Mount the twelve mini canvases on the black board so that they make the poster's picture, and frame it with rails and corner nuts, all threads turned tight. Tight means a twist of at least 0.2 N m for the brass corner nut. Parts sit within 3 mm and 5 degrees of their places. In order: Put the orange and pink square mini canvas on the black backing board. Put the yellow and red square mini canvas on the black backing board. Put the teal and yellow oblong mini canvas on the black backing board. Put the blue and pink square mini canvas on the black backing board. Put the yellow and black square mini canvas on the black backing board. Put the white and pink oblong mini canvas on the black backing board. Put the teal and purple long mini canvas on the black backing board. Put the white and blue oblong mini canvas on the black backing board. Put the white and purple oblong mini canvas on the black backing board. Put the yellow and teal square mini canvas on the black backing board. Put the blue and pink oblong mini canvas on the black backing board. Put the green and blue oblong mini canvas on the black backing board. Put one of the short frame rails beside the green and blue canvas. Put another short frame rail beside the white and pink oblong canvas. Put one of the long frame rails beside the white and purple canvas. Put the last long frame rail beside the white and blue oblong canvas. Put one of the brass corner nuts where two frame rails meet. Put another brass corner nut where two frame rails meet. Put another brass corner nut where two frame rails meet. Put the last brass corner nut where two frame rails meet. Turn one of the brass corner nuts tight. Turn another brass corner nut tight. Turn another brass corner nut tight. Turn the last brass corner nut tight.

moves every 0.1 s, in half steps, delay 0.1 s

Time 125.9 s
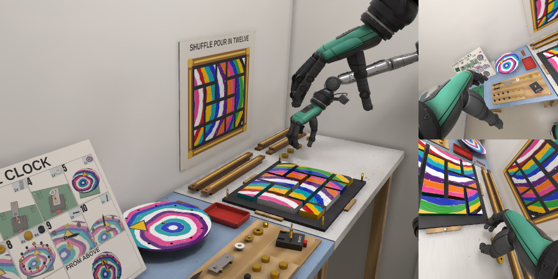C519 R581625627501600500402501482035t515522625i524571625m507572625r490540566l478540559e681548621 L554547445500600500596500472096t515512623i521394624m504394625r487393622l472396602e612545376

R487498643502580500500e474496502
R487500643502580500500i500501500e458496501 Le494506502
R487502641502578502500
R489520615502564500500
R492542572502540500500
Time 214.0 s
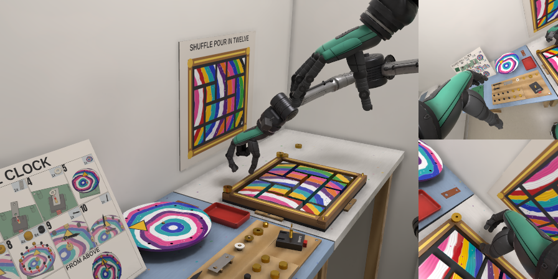C519 R530625570498600501406498535034t515522625i524571625m507571626r490540566l479539559e630558604 L554547446500600500596500472096t515512623i521394624m504394625r487393622l472396602e612546376

R577500622500468500500e609478573
R577498622500468500500
R576498624500468500500
R576500624500468500500
R576500624500468500500
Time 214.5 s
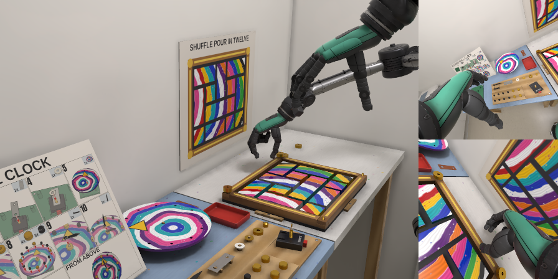C519 R550625601499600501400498507034t515522625i524571625m507571626r490540566l478539559e657553618 L554547445500600500596500472096t515512623i521394624m504394625r487393622l472396602e612545376

R574500624500470500500
R574500624500470500500
R574500624500468500500
R577500622500468498500
R577500620500468498500
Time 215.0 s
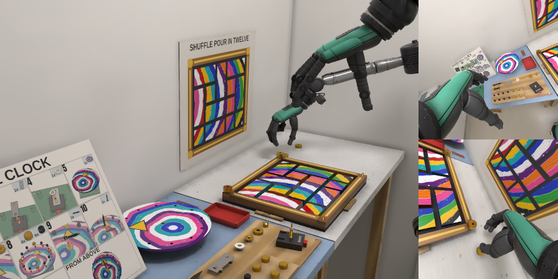C519 R569625632499600500402499479034t515522625i524571625m507571626r490540566l478539559e671552621 L554547445500600500596500472096t515512623i521394624m504394625r487393622l472396602e612545376

R573506618500468500500
R569516614502468500500e468516495
R555532589502474500500
R532550551
R513552517500494498500
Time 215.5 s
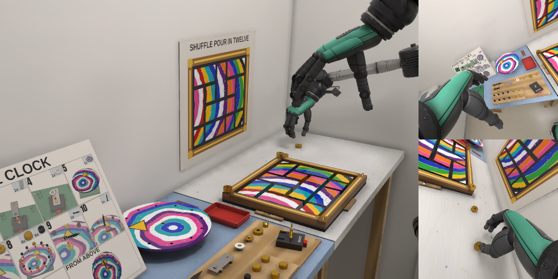C519 R586629659498600499410498456034t515522625i524571625m507571626r490540566l478539559e664558619 L554547446500600500596500472096t515512623i521394624m504394625r487393622l472396602e612545376

R502528504
R500506502
hold
hold
hold
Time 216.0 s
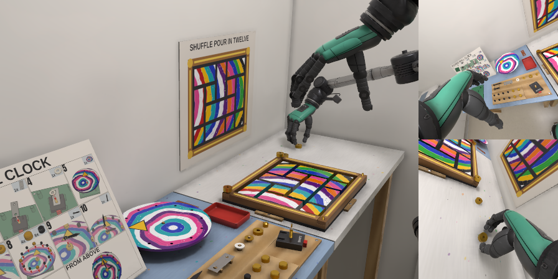C519 R586635660499600499411499455034t515522625i524571625m507571626r490540566l478539559e661560618 L554547445500600500596500472096t515512623i521394624m504394625r487393622l472396602e612545376

R500500500
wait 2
R500514500i500501500m499501500
R500524500
R500522498
R500510500502502500500
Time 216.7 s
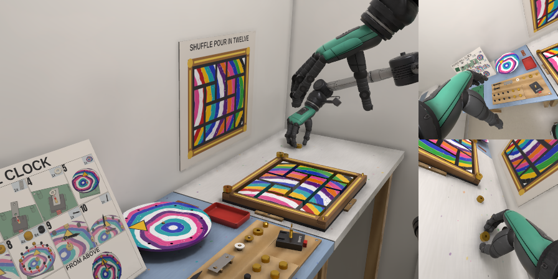C519 R586638660499600499411499455035t515522625i524571625m506572626r490540566l478539559e660562617 L554547445500600500596500472096t515512623i521394624m504394625r487393622l472396602e612545376

R500502500
hold
hold
hold
Rt500506500i500495500m500494500
hold
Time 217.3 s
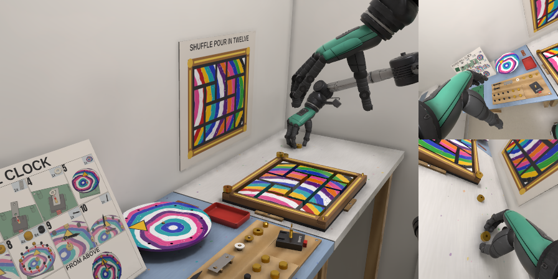C519 R586638660499600501411499455034t515522625i524571625m506571626r490540566l478539559e661561618 L554547445500600500596500472096t515512623i521394624m504394625r487393622l472396602e612545376

Rt500507500i500495500m500494500
Rt500507500i500495500m500494500
Rt500507500i500495500m500494500
Rt500507499i500495500m500494499
Rt500503499i500494500m500499499
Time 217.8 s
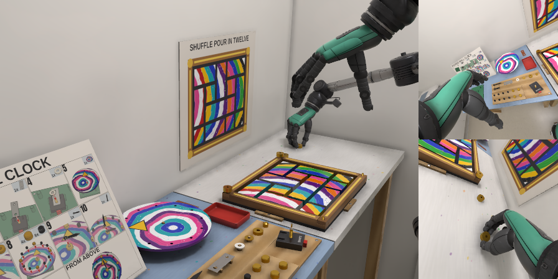C519 R586638660499600501410499455020t515528626i524563626m506563626r490540566l478539559e661561618 L554547445500600500596500472096t515512623i521394624m504394625r487393622l472396602e612545376

Rt500508498i500498499m500497499
Rt501517495i499495498m500493497r500500498l500500498
Rt502525493i498492497m500490496r500500497l501500497
R500484498498498500500t503526491i498490496m500488495
R500454496r500500497l501501497
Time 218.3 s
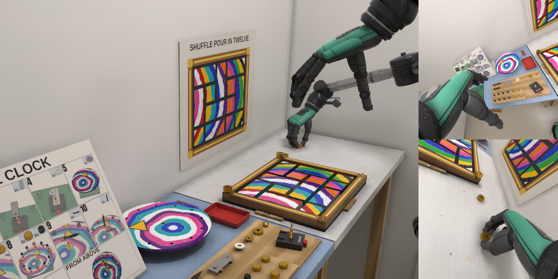C519 R586638660499600500411499455017t515530625i524562625m506562626r490540564l479539557e661561618 L554547445500600500596500472096t515512623i521394624m504394625r487393622l472396602e612545376

R508432477500484500500t502524492i498489496r500500497
R521432441500458500500l501500498
R533450410500436500500r500500497l500500498
R540476395498424500500
R545494389498420498500r500501497l500500498e526484504
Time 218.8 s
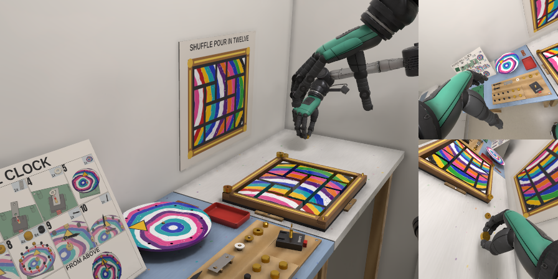C519 R592625644499600501434500424017t515530625i524562625m507563626r490540560l479540554e672554621 L554547445500600500596500472096t515512623i521394624m504394625r487393622l472396602e612545376

R545500385498418498500e518486503
R545498385498416498500r500501498l500501498
R545498383498416498500
R545500383498418498500
R545500383498418498500r499501499l500501499
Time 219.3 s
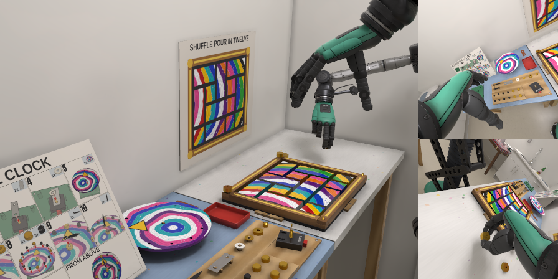C519 R604625615499600502501502400017t515530625i524562625m507563626r490541557l478541551e676551621 L554547445500600500596500472096t515512623i521394624m504394625r487393622l472396602e612546376

R545500385498416498500
R545498383496416500500
R545498383496416500500r500502499
R545498385498418500500
R540506401500430498500e462512497
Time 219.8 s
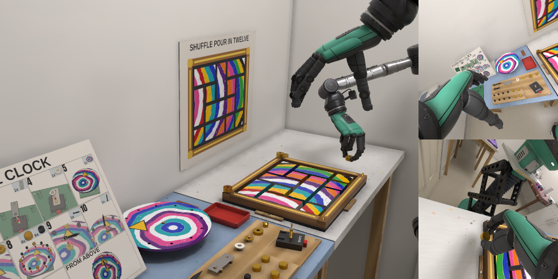C519 R615625587498600501567502426017t515530625i524562625m507563626r490543556l478542551e673553621 L554547445500600500596500472096t515512623i521394624m504394625r487393622l472396602e612546376

R530520428500450498500
R515522459498470500500
R507514483
R502504496
hold
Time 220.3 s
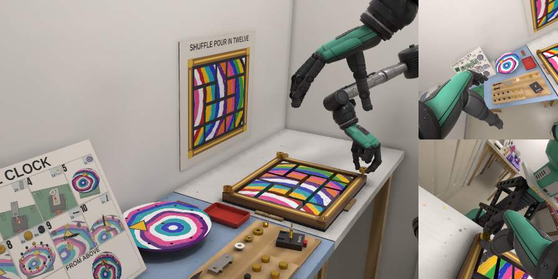C519 R619629576499600501583502445017t515530625i524562625m507563626r490543556l478542551e668555620 L554547445500600500596500472096t515512623i521394624m504394625r487393622l472396602e612546376

hold
R500500500
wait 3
R500502500
R498504500502498498500
R498504500
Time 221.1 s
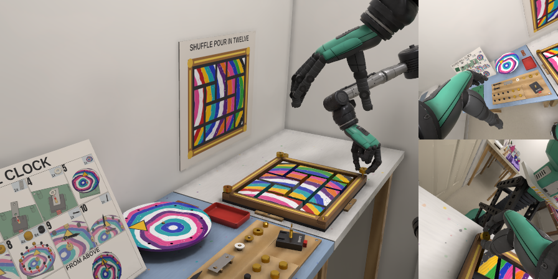C519 R619629577499600501584501445017t515530625i524562625m507563626r490543556l478542551e667556620 L554547445500600500596500472096t515512623i521394624m504394625r487393622l472396602e612546376

R500502500500500500500
R500504500
R500508500
hold
hold
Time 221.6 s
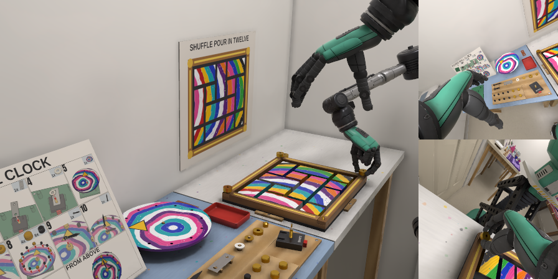C519 R619631577499600501584501445017t515530625i524562625m507562626r490543556l478542551e667556620 L554547445500600500596500472096t515512623i521394624m504394625r487393622l472396602e612546376

R500500500
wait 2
R502500500500540500500
R502500498500580500500t502523492m499487494
R502500498500602500500
R502500498500604502500
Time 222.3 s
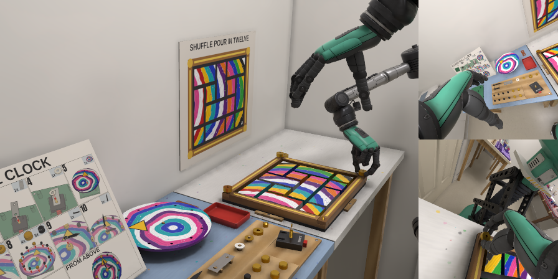C519 R619631577499600501559501419017t515530625i524562625m507562626r490543556l478542551e676553621 L554547446500600500596500472096t515512623i521394624m504394625r487393622l472396602e612546376

R502500498500604502500
R502500498500602502500
R500500498498602502500t502524492i499491497
R500500500498602502500
R500500500498598502500e564464481
